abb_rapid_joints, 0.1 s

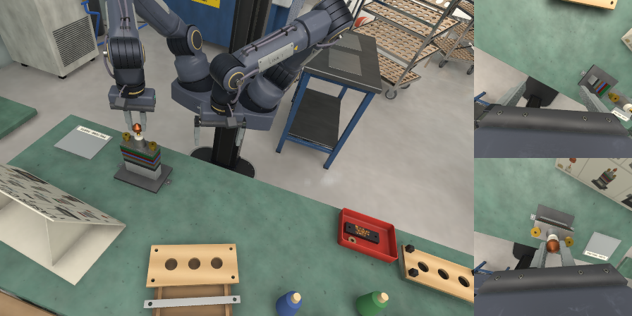R joints 6 40 33 81 -41 76 -167, 524 -132 1023, 0 0 -100, 39 -92 0, 26. L joints -2 34 25 89 -34 72 -114, 481 105 1032, 0 0 -100, 45 -89 0, 110. Torso joints 535. Base. Camera 1032 253 1576, -68 -10 -73, -30 94 16
T_ROB_R: MoveAbsJ [6.0,40.1,33.1,81.4,-40.7,76.2,-166.8], vmax, fine, tool0;
T_ROB_R: g_MoveTo 25.8;
T_ROB_L: MoveAbsJ [-2.1,33.8,25.3,89.4,-33.7,71.9,-114.5], vmax, fine, tool0;
T_ROB_L: g_MoveTo 109.5;
Set_torso [535.0];
Set_base [0.0,0.0,0.0];

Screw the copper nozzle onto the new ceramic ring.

T_ROB_R: MoveAbsJ [6.1,40.4,32.9,81.8,-40.9,75.6,-166.5], vmax, fine, tool0;
T_ROB_R: g_MoveTo 0.0;
